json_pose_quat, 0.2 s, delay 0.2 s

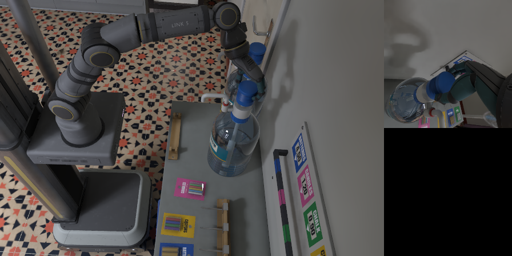R 588 -21 403, 0 0 -100, 73 -68 0, 47, tips 13 10 105, 20 70 106, 5 69 105. Base. Camera 407 -597 1010, 3 58 -81, 100 1 5
{"arm": {"position": [0.588, -0.021, 0.403], "rotation": [0.000, 0.917, 0.400, -0.002], "gripper": 0.047, "thumb": [0.013, 0.010, 0.105], "index": [0.020, 0.070, 0.106], "middle": [0.005, 0.069, 0.105]}, "base": [0.000, 0.000, 0.000]}

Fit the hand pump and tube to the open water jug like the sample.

{"arm": {"position": [0.588, -0.020, 0.395], "rotation": [-0.004, 0.916, 0.400, -0.006], "gripper": 0.031, "thumb": [0.016, 0.047, 0.093], "index": [0.018, 0.050, 0.102], "middle": [0.005, 0.050, 0.100]}}
